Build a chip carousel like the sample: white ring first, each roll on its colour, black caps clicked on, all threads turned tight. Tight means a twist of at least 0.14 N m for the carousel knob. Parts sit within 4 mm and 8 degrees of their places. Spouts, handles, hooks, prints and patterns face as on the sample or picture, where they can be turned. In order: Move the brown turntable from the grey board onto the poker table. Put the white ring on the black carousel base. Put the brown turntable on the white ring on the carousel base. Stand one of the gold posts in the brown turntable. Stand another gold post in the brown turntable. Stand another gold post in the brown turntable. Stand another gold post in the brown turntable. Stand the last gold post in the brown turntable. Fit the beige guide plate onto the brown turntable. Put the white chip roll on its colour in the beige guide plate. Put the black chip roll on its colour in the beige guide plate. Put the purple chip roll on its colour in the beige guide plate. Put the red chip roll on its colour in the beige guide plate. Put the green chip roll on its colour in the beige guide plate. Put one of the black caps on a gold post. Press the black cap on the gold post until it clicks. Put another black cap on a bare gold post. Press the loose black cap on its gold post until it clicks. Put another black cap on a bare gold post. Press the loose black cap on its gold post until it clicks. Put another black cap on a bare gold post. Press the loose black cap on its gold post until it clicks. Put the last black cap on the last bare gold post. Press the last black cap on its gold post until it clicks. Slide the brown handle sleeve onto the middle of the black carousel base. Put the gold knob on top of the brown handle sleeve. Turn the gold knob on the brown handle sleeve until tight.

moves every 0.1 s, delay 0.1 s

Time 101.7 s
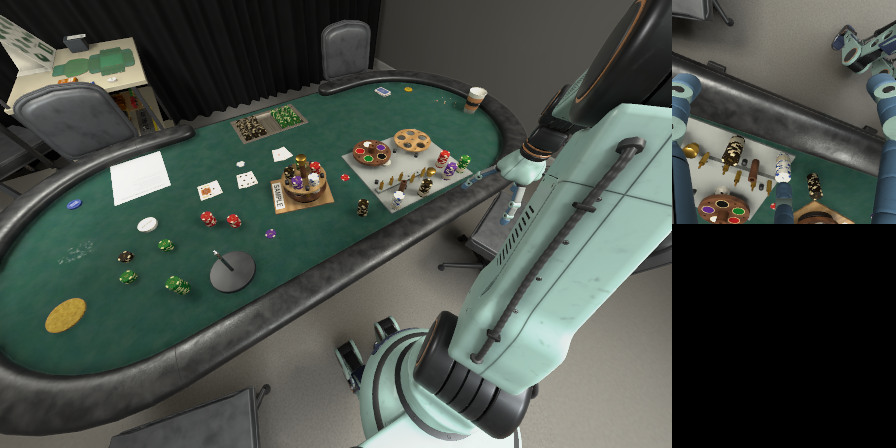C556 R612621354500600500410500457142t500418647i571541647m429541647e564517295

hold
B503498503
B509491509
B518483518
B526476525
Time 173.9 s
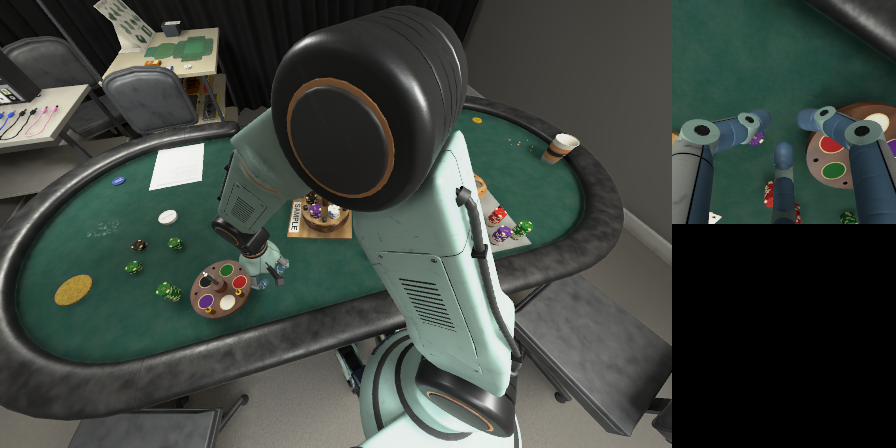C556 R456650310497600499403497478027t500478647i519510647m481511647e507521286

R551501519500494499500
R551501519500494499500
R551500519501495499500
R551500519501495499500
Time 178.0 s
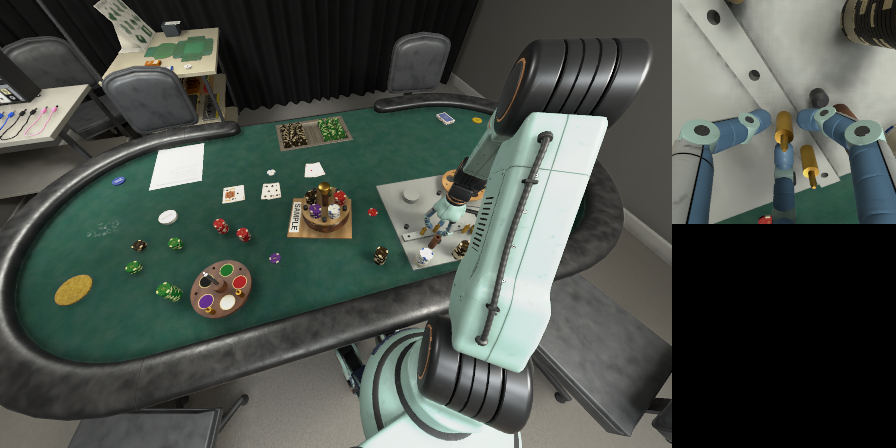C556 R590667359500600500425500434025t500479647i518510647m482510647e565534317

Rt500513494i483491491m517490491
Rt500505500i496498500m504498500
Rt500499502i503502502m499501502
Rt500508496i489494494m511494494
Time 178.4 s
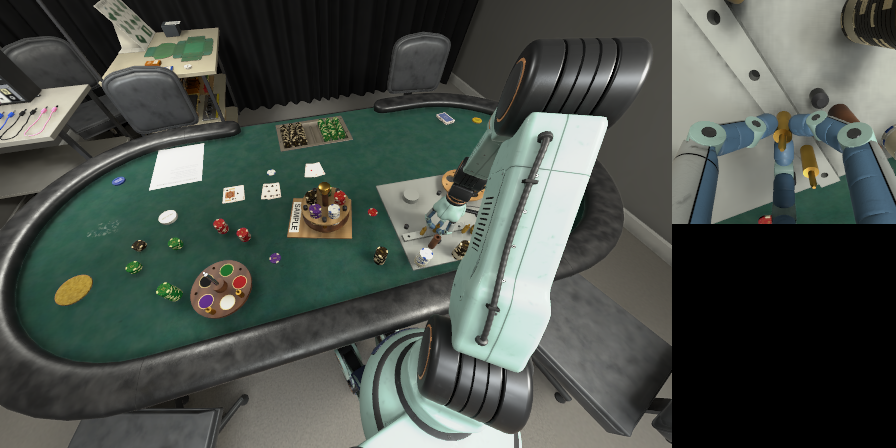C556 R590667359500600500425500434013t500485646i512507645m488507645e565534317

Rt500519487i474485479m526485479
Rt500527480i466480469m533481469
R500499500t500525483i469482472m531482472
R500494500i469482473m530482473
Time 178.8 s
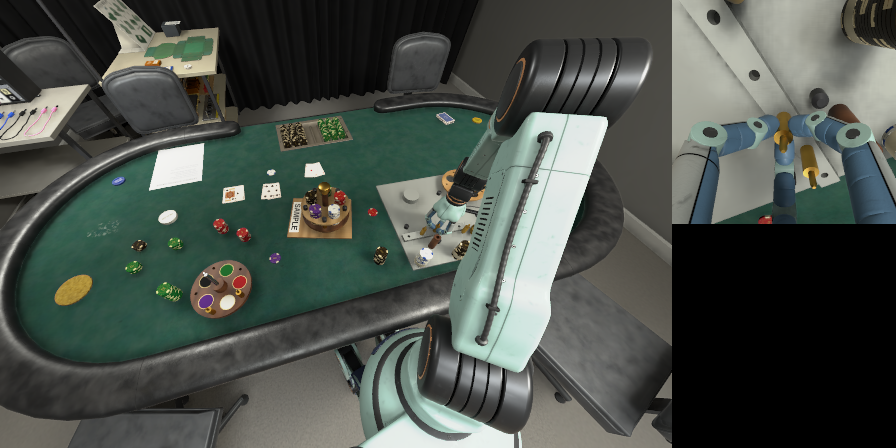C556 R590667359500600500425500434009t500487644i511506644m490506644e565533317

R500487500
R500481500
R500478500
R500481500
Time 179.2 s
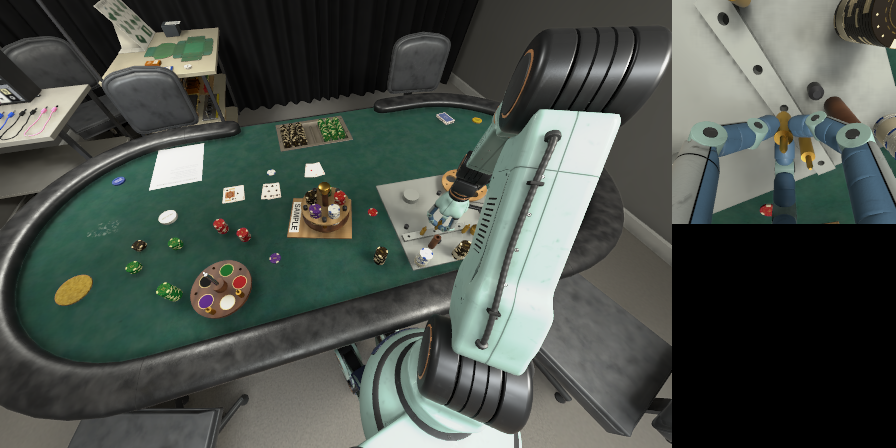C556 R590660359500600500425500434009t500487644i511506644m490506644e563529313

R500485500
R500492500
R500497500
hold
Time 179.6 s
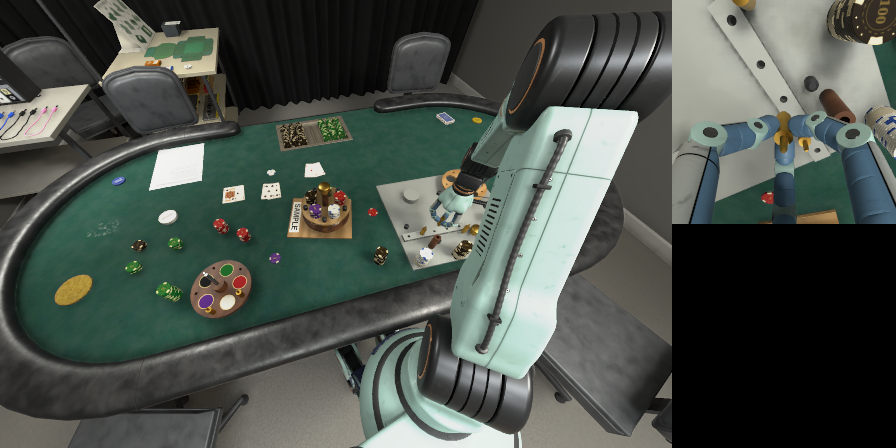C556 R590656359500600500425500434009t500487644i511506644m490506644e562527311

hold
R496490499
R490479498
R475477494
R460482491
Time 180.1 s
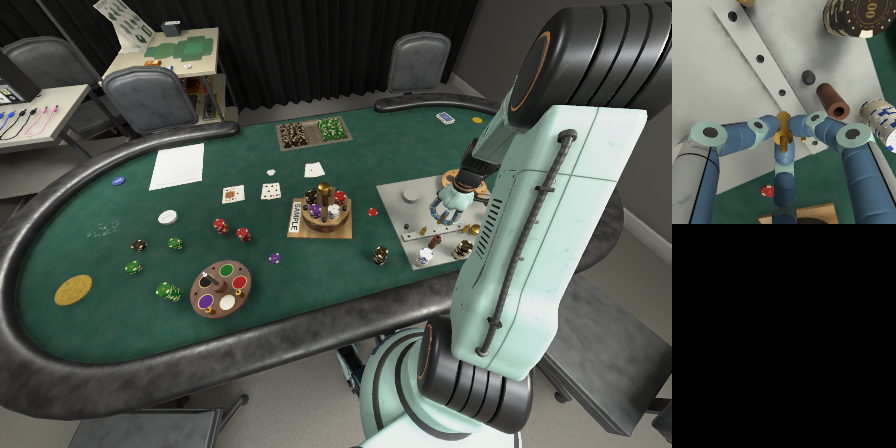C556 R587650358500600500425500434009t500487644i511506644m490506644e558523306

R450489489
R447495488
R446499487
R447500488
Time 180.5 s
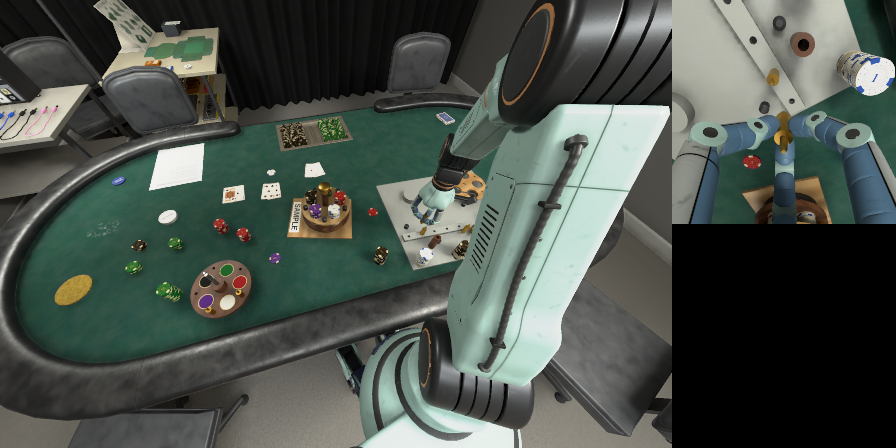C556 R566646353501600500425501434009t500487644i510506644m490506644e547518299

R447500488
R446500487
R446500487500501500500
R446500488
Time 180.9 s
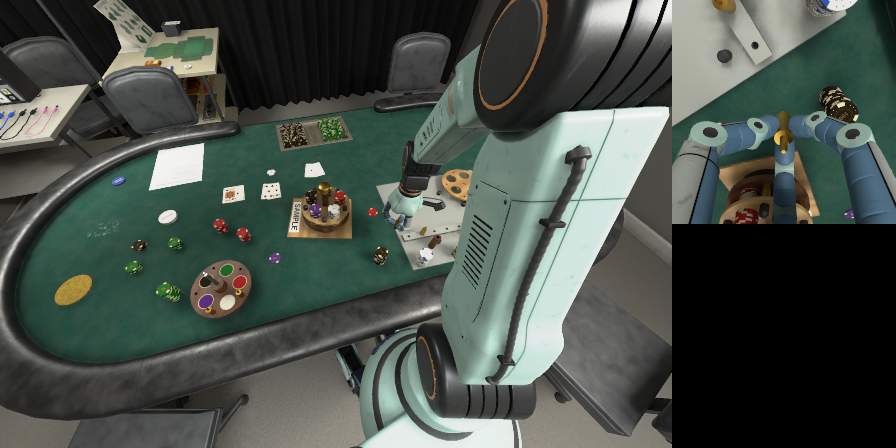C556 R542646348501600500425501434009t500487644i510506644m490506644e539515294

R447500488
R446500488
R446500487m529481474
R446500487
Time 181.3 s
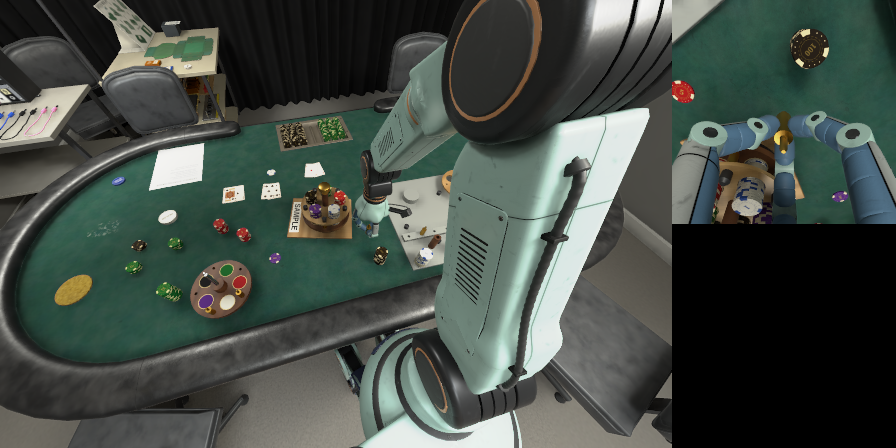C556 R519646343501600500424501435009t500487644i510506644m490506644e532515292

R446500488
R446500488
R447500488
R447501488
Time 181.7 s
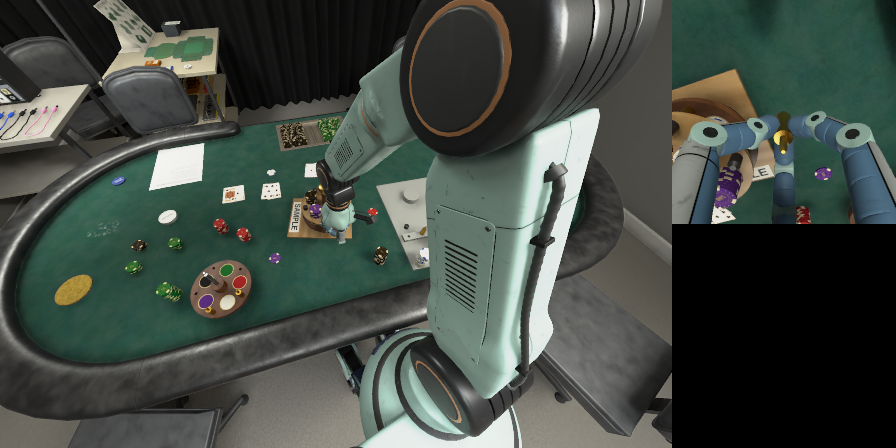C556 R496646337501600500424501435009t500487644i510506644m490506644e524517292

R445501488
R447500488
R447500488
R446500487
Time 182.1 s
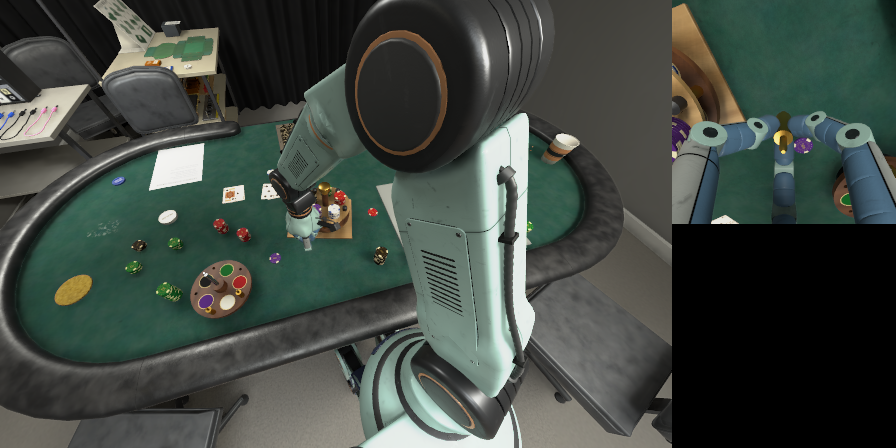C556 R473646332501600500424501435009t500487644i510506644m490506644e514521292

R447501487500501500500
R447501488
R447500488
R448500488i470481473
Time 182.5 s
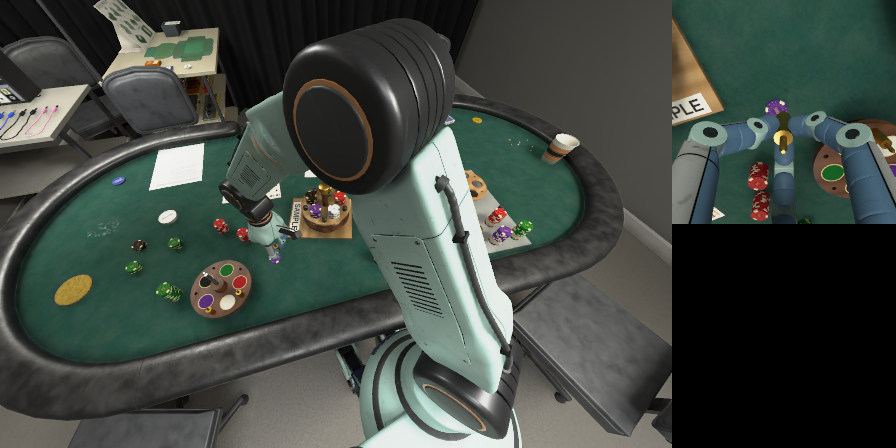C556 R450646327502600500424501436009t500487644i510506644m490506644e501527292

R450503488
R454507489
R463513491
R474518494
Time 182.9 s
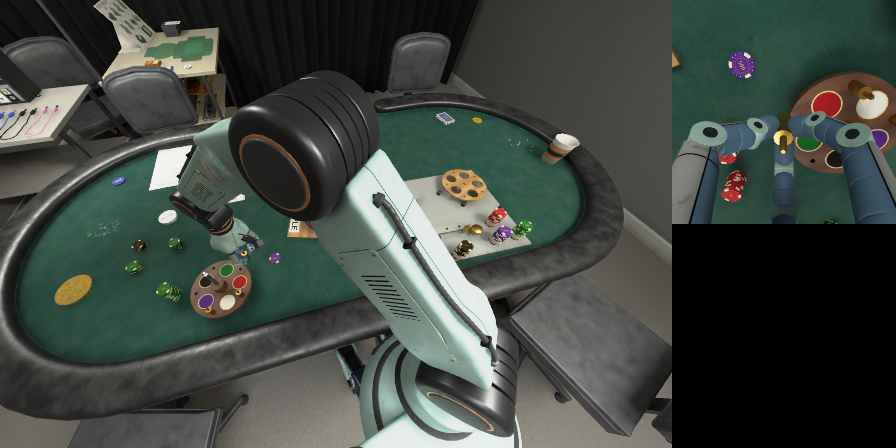C556 R429648322502600500424501436009t500487644i510506644m490506644e489536292

R486518497
R494515498
R498508500
hold
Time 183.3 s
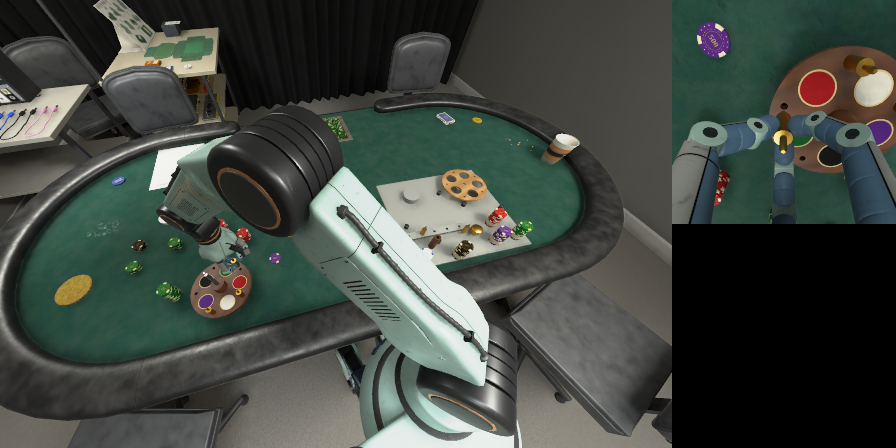C556 R423655321502600500424501436009t500487644i510506644m490506644e485541293

hold
hold
R500506499501500501500
R500512499
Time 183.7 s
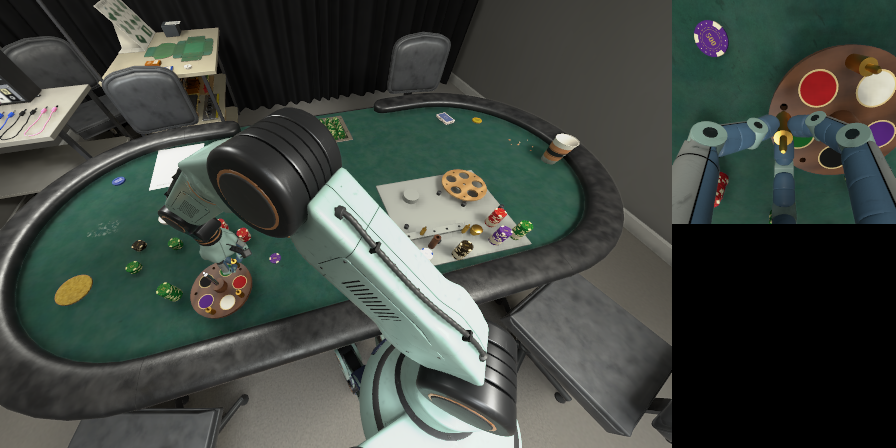C556 R423656321501600500424501436009t500487644i510506644m490506644e485541293

R501513499501500501500
R501510500
R500508500
R500508500
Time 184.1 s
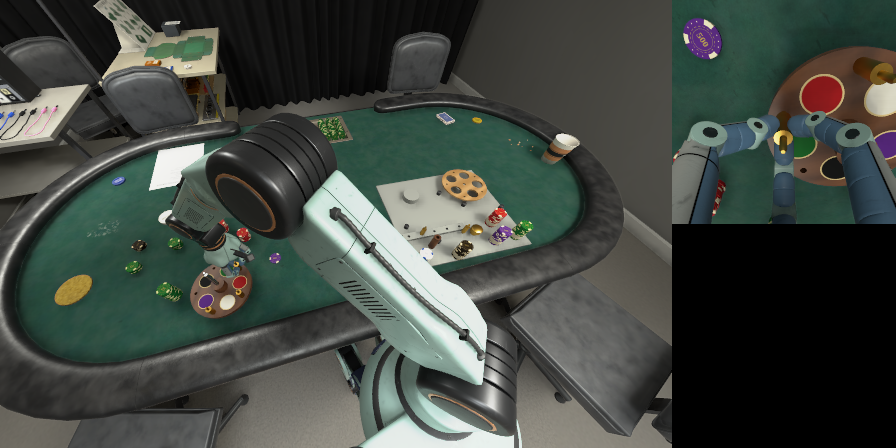C556 R423661321500600501423501436009t500487644i510506644m490506644e484543293

R500509500
R500511500
R500512500
R501512500
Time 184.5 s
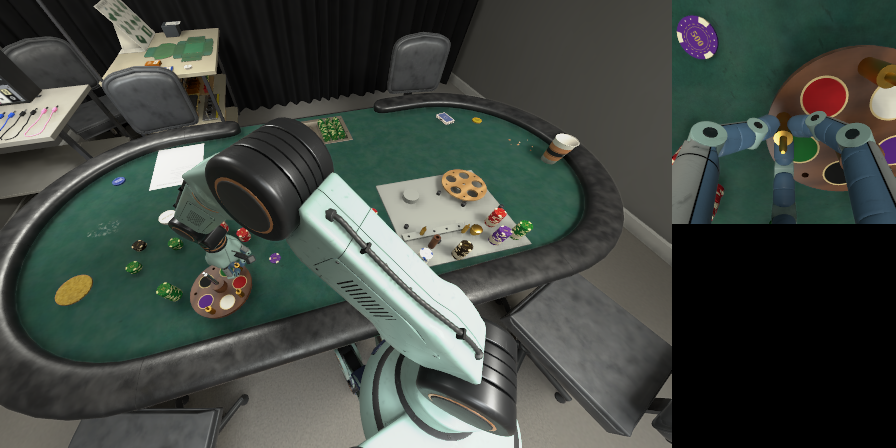C556 R423663321499600501423500436008t500487644i510506643m490506643e483544294

R501511499
R501511499500500499500i470482474m530483474
hold
hold
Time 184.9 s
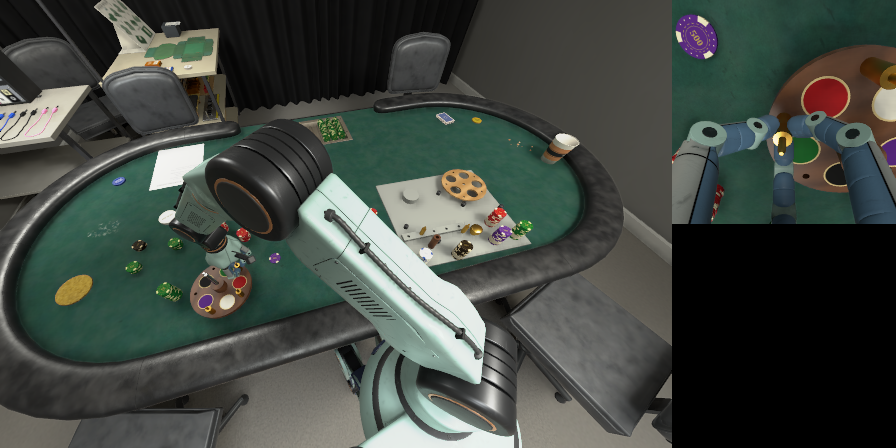C556 R422664321499600502423501436008t500487644i510506643m490506643e482545294

R501505499
R501501499t500519489i476486482m524486482
R500500500t500507497i491495495m509495495
Rt500499500i501500500m499500500
Rt500497500i502501500m498501500
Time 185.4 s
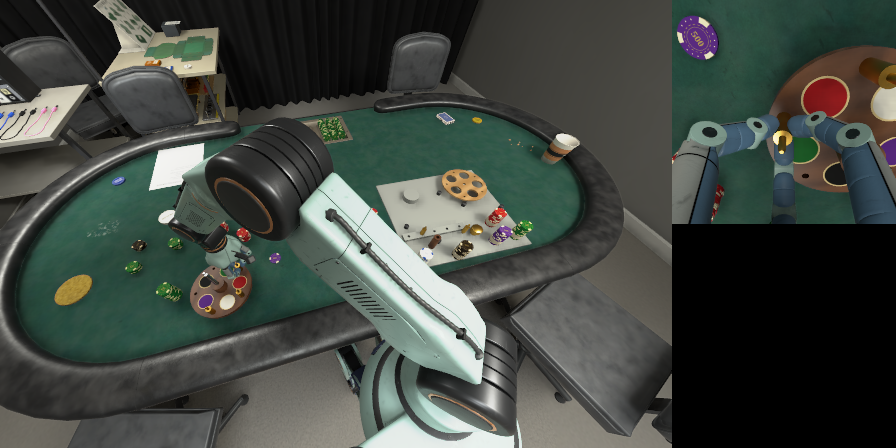C556 R423663321500600502423501436010t500486644i511506644m489506644e483544294

Rt500496500i503502500m497502500
hold
Rm498501500
Rt500499500i502501500m498501500
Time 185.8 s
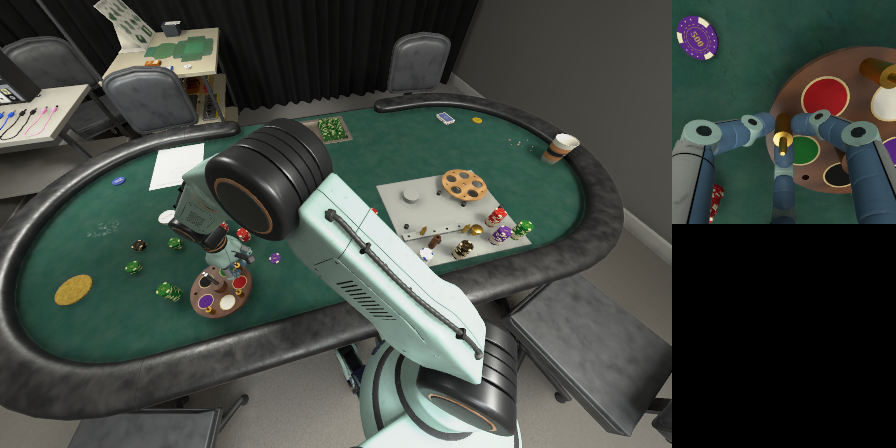C556 R423663321500600502423501436017t500482644i514508644m487508644e483545294

Rt500497501i504502501m496502501
Rt500496501i505503502m495503502
R500498500t500495501i505503502m495503502
R500488500t500496502
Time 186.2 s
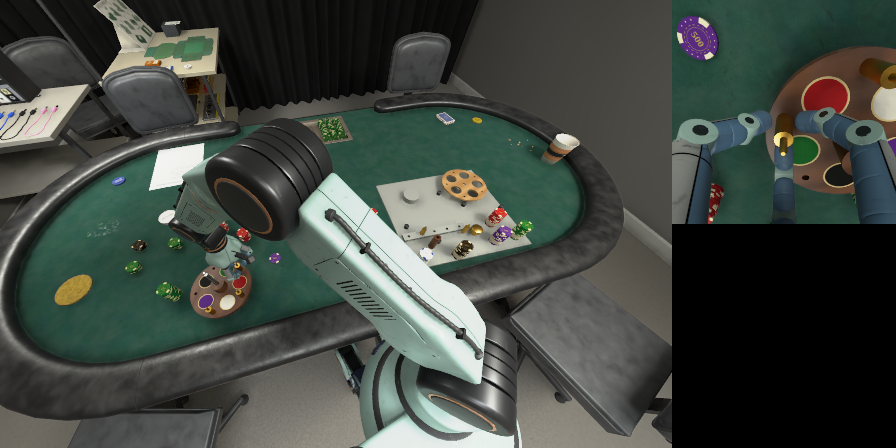C556 R423663321500600502423501436027t500478645i518511645m482511646e483544294

R502477500t500498501i502501501
R509467502t500506498i493496497m507496497
R520464505t500503500i499499501m501499501
R535473509500501500500t500508497i490494496m510494496
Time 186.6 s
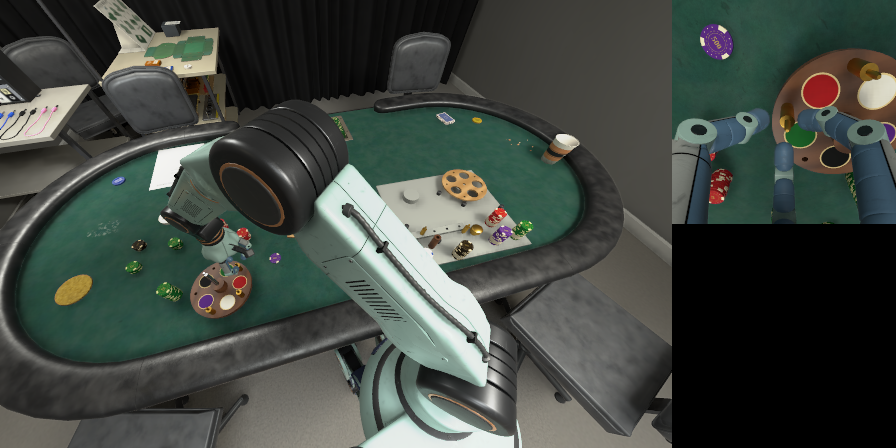C556 R427650322500600502423501436023t500480645i516510645m484509645e490536292

R547487511500502500500t500498501i502501501m498501501
R553496513499503499500t500498501i502501501m498501501
R553500513499503499500
R553502513500503499500
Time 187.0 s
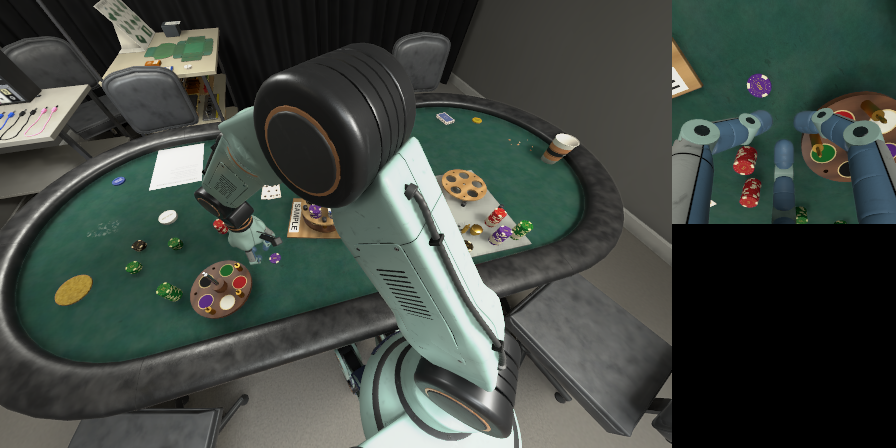C556 R449647327500600501421500439024t500479646i517510646m483510646e503526292

R554502513
R553501512500502500500
R554501513500503500500
R554502513500503499500
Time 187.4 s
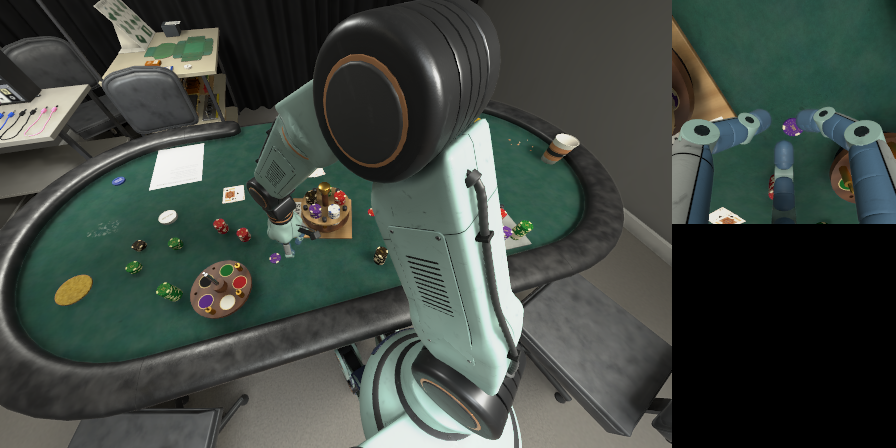C556 R472648332499600501419500442025t500479646i518510646m482510646e515521292

R554502513500503499500
R554502513
R553502513500502499500
R553502513500503499500
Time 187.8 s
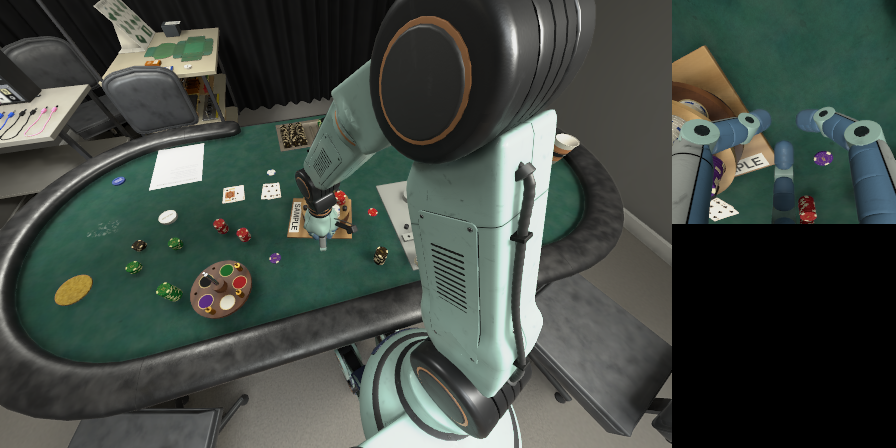C556 R496649338499600501417500444026t500479646i518510646m482510646e524518293

R554502513499503499500
R553501513500503499500
R553502513500503499500
R553502512500502499500
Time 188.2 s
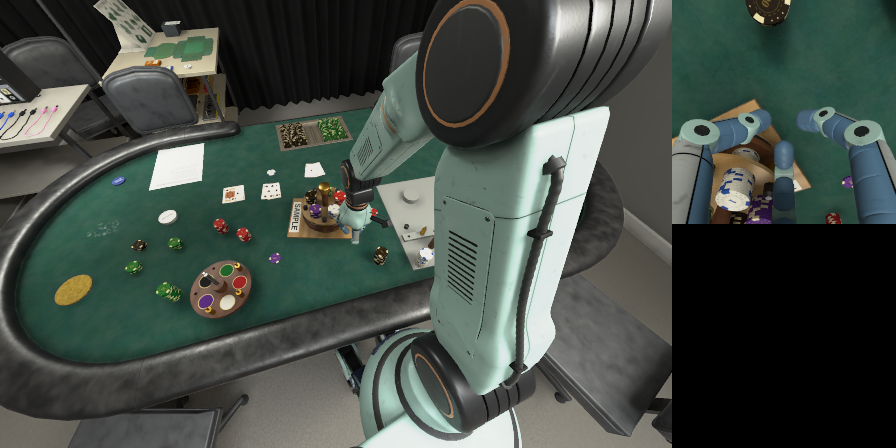C556 R519650343499600500414500448026t500479646i518510646m482510646e532516295

R554502512500502499500
R554502513500503499500
R554502513500503499500
R554502513500502499500
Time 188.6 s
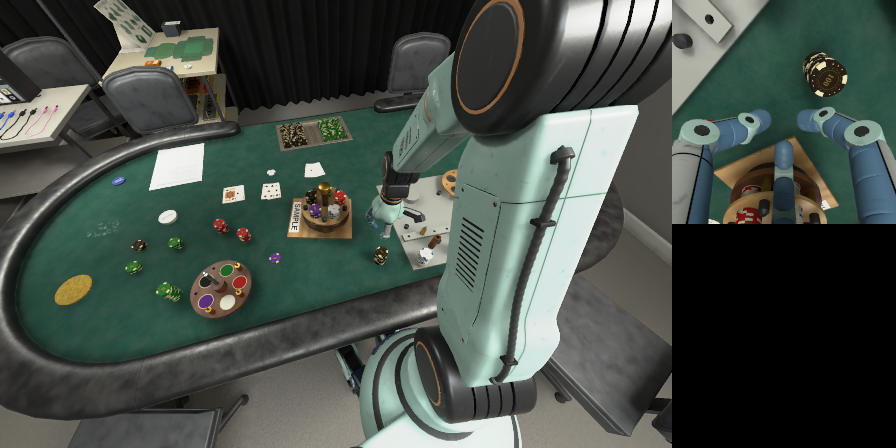C556 R542650348500600500412500452026t500479646i518510646m482510646e540517298

R553502513500502499500
R552502513500503499500
R552502513500503499500
R546503511
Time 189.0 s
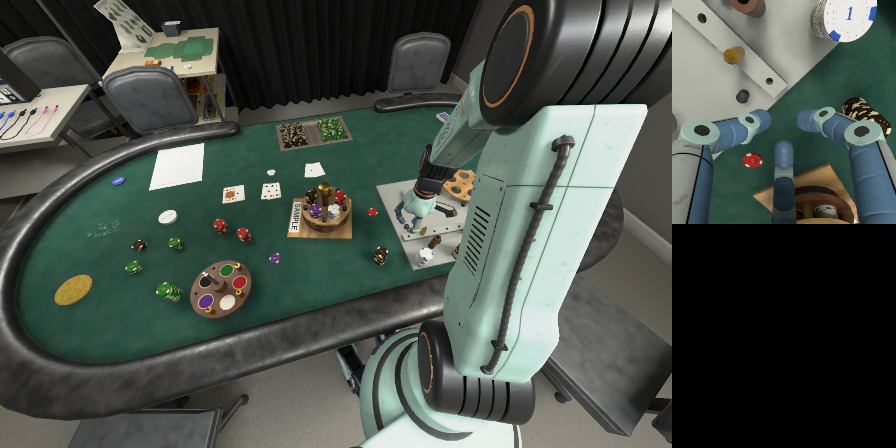C556 R565651353500600500411500455026t500479646i518510646m482510646e549520303

R537505509500501500500
R526506507
R517506504
R508503502
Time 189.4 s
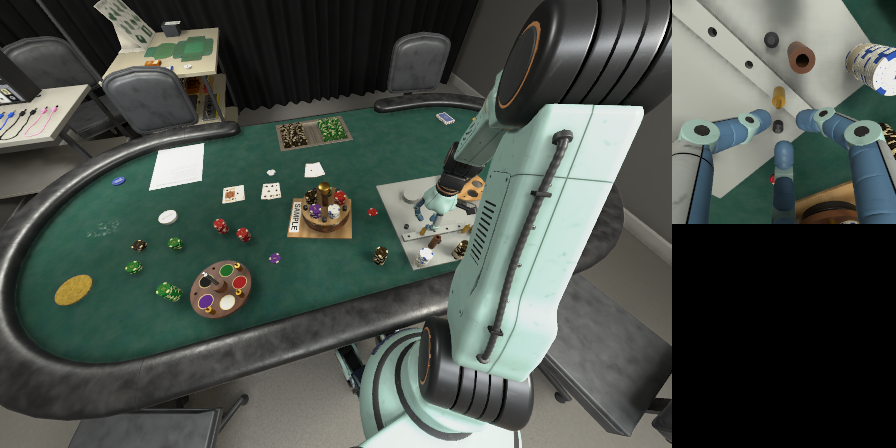C556 R578654356499600500410499456026t500479646i518510646m482510646e555523307

hold
hold
hold
R499508500
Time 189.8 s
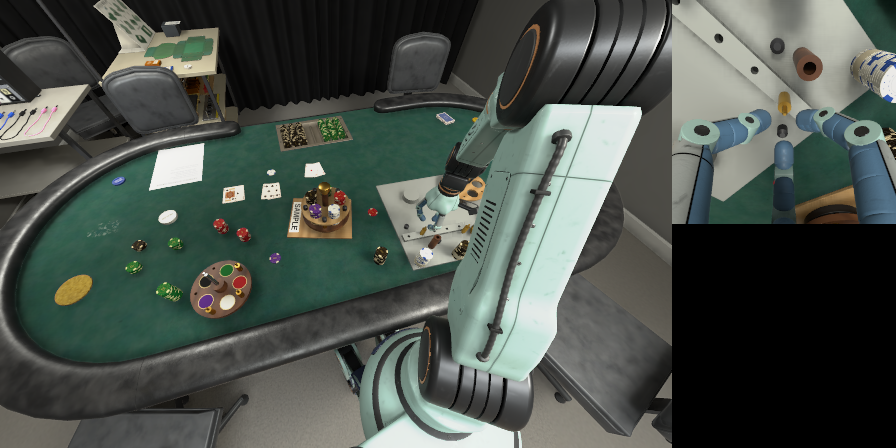C556 R578654356500600500410500456026t500479646i518510646m482510646e556524308

R499515500
R500518499
R500517500
R500517500
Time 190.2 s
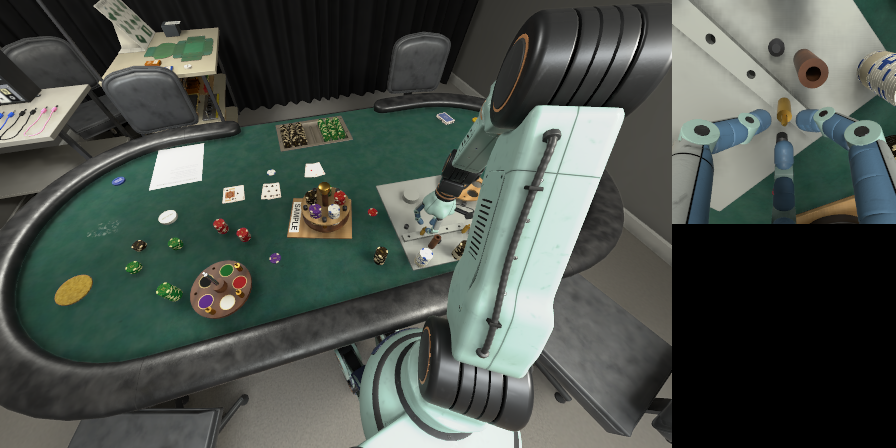C556 R578661356500600500410500456026t500479646i518510646m482510646e557527312

R500516500
R500514499
R500511500
hold
